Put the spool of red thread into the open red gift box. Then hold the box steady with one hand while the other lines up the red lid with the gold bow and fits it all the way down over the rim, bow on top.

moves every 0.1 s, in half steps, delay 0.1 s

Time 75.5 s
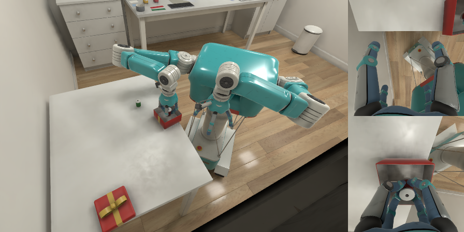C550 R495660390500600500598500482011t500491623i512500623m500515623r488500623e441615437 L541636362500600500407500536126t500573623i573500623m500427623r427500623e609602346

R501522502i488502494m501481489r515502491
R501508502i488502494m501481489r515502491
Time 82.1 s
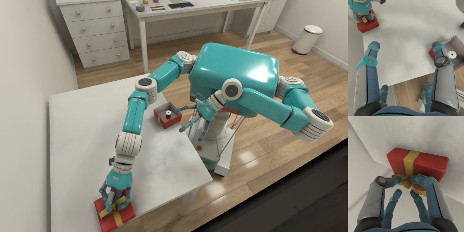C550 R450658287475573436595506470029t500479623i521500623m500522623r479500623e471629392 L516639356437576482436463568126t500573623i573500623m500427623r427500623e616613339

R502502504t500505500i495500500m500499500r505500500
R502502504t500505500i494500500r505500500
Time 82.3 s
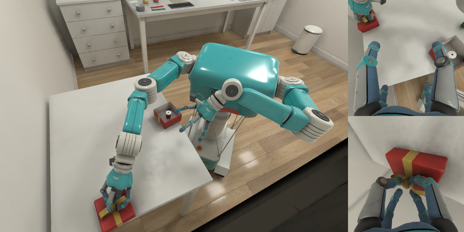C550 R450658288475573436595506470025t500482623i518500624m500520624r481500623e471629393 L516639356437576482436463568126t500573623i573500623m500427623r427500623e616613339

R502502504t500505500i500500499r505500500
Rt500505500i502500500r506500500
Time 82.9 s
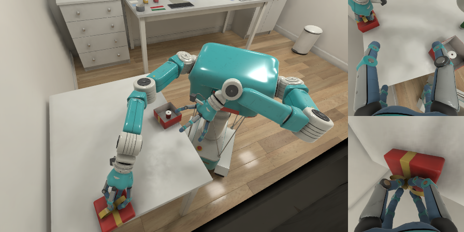C550 R451659288475573436595506470020t500487623i514500622m500520623r483500624e470629393 L516639356437576482436463568126t500573623i573500623m500427623r427500623e616613339

Rt500505497m500490496r511500495
Rt500504498m500491496r510500495
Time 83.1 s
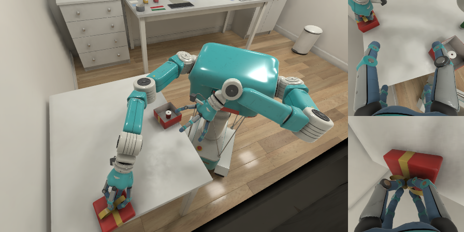C550 R451658288475573436595506470018t500488623i512500622m500519623r484500623e470629393 L516639356437576482436463568126t500573623i573500623m500427623r427500623e616613339

R502502504
R506502519 L499496503495506504500
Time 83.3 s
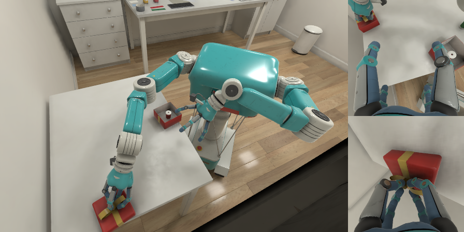C550 R451658288475573436595506470017t500488622i511500622m500518623r484500623e470629393 L516639356437576482436463568126t500573623i573500623m500427623r427500623e616613339

R511502537r509500496 L499494507492512507500
R513502553 L497494510487518512500
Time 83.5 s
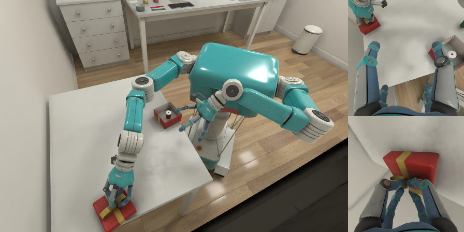C550 R451658290475573436595506470016t500488622i510500621m500517623r485500622e468629395 L516638356435574483439463570126t500573623i573500623m500427623r427500623e616613339

R517500562t500505498i494500497m500492496r510500496 L497494510484524515500
R519500568i495500497 L497494510483526518500
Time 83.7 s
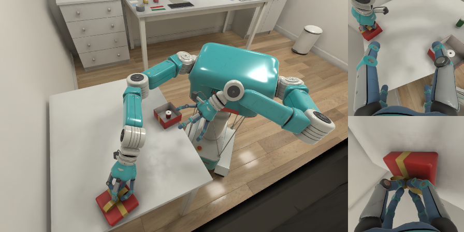C550 R453658296475573436595506470015t500488622i510500621m500517623r486500622e462629400 L515638357431570484446464576126t500573623i573500623m500427623r427500623e617614338

R519500568i494500497 L496492510484528519500
R518500566m500491496 L496494510484528519500
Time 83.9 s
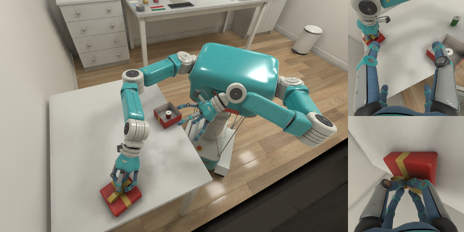C550 R455658303475572436595507470015t500489622i510500621m500517623r486500622e455629406 L515637358425564487456466583126t500573623i573500623m500427623r427500623e620616337

R518500566 L497494510482526518500
R519500568 L496494512482526518500
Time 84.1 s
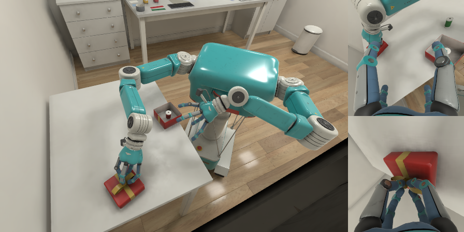C550 R457658310475572436595507470015t500489622i510500622m500517623r486500622e451628411 L514637359419558491468469589126t500573623i573500623m500427623r427500623e622619335

R518500566e472488548 L496494510483526518500
R517500564 L495494509483526518500
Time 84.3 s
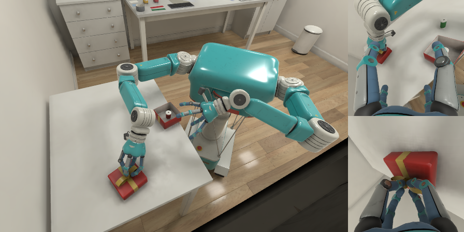C550 R459658316475572436595507470015t500489622i510500622m500517623r486500622e448628416 L513636360415552495478473594126t500573623i573500623m500427623r427500623e624621334

R517498562 L495494509485524517500
R515498554501498497500 L497494508488520513500
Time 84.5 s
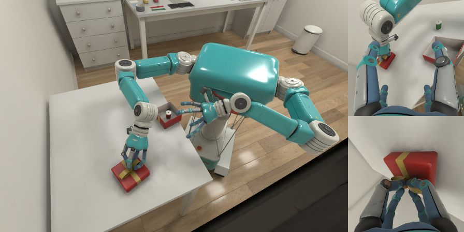C550 R461659323475573436595507470015t500489622i510500622m500517623r487500622e445626421 L513636361412547501489478597126t500573623i573500623m500427623r427500623e626624334

R512498540 L499496507491514510500
R506498521502500499500
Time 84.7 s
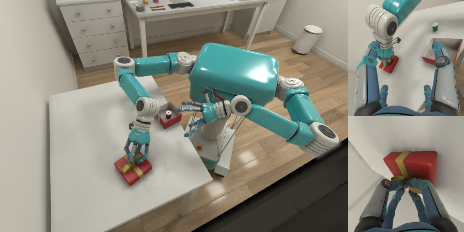C550 R462659328476573436595506471015t500489622i510500622m500517623r487500622e443626426 L512635362410543505497482598126t500573623i573500623m500427623r427500623e627626333

L501498502498502501500
R501500502
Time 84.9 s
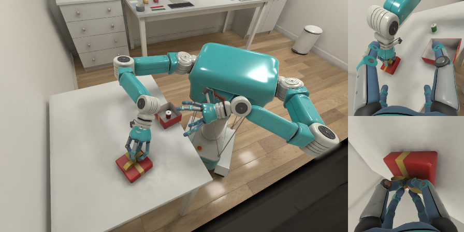C550 R462659330476573436595506471015t500489622i510500622m500517623r487500622e442626428 L512635362409542506498483599126t500573623i573500623m500427623r427500623e627626333

hold
Rt500505497i492500495m500490495r510500495
Rt500508495i488500493m500486493r514500493 Le505474502
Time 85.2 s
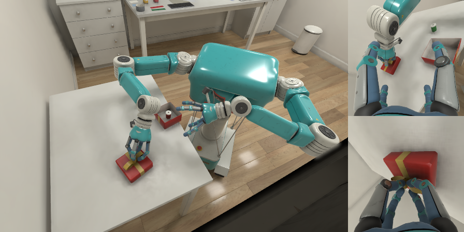C550 R462659330476573436595506471015t500489622i510500622m500517623r487500622e442626428 L512635362409542506499483599126t500573623i573500623m500427623r427500623e627626333

Rm500485492r515500492 Le507444508
Ri488500493 Le513434510
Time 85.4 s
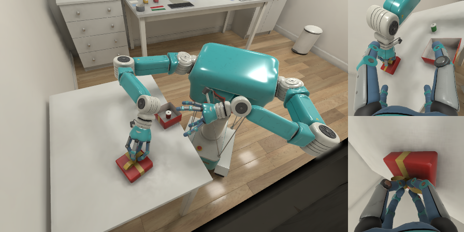C550 R462659330476573436595506471014t500489622i510500622m500517623r487500622e442626428 L512635362409542506499483599126t500573623i573500623m500427623r427500623e628624333

Re501500497 Le510438513
Le507438517
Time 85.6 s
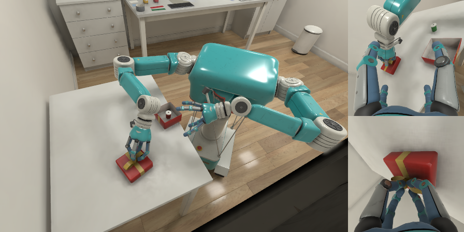C550 R462659330476573436595506471014t500490621i510500621m500517622r487500622e442626428 L512635362409542506498483599126t500573623i573500623m500427623r427500623e629617334

R500498500t500504498i493500496m500492496r508500496 L501498502498504501500e505456513
Rt500501500i499500500m500499500r501500500 L500496504495508504500e506484504
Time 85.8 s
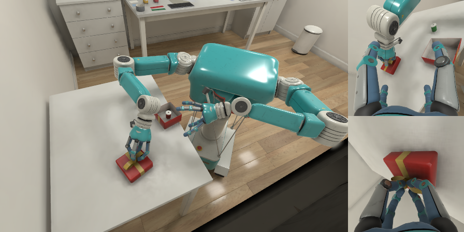C550 R462659330476573436595506471014t500490621i510500622m500517622r487500622e442626428 L512635362409542506498483599126t500573623i573500623m500427623r427500623e630610336

R500496500t500499500i501500500m500501500r499500500 L498496505491514510500
R500494500t500497500i503500500m500502500r497500500 L497496508486522514500
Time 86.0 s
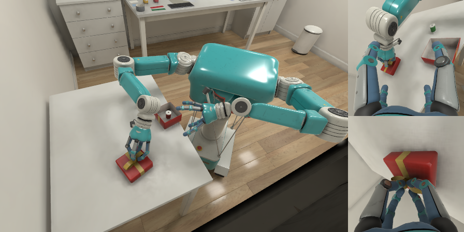C550 R462659330476573436595506471015t500489622i510500622m500517623r487500622e442626428 L512635362409541508502485599126t500573623i573500623m500427623r427500623e630608337

R500492500t500496500i504500500m500503500r496500500 L495496509483526518500e503496501
R500488500t500491500i510500500m500507499r492500500 L494494511483526518500e499480507
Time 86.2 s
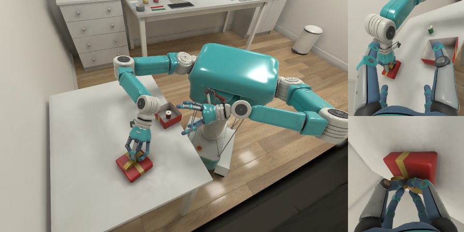C550 R462659330476573436595506471018t500488622i512500622m500519623r486500622e442625427 L512635363408536513510490599126t500573623i573500623m500427623r427500623e631609336

R501478502t500483501i518500501m500515500r484500501 L494496511483526518500
R501466502502502499500t500476501i524500501m500522500r477500501 L496496510482528520500
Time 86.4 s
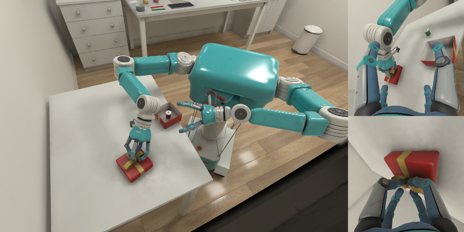C550 R462658330476573436595506471023t500484622i515500622m500521623r483500622e442625427 L511635364407531520520497598126t500573623i573500623m500427623r427500623e631607337

R501460502505504496500t500473501i528500501m500527501r472500501 L495498509482528520500
R500464500510508492500t500472500i532500499m500529500r471500500 L496496510483528518500
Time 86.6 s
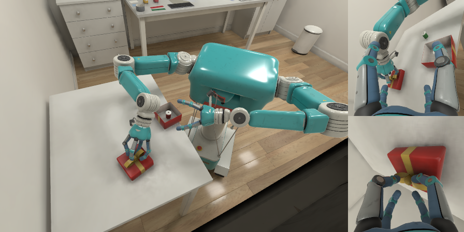C550 R462655330476574437595506470047t500471623i528500623m500532623r472500623e442624427 L510634365407526527530505595126t500573623i573500623m500427623r427500623e629602339

R498476501515514490500t500473500i532500499m500529500r471500500 L496498510483526518500
R499486503520518485500t500481500i524500499m500522499r477500499 L496500510483526518500
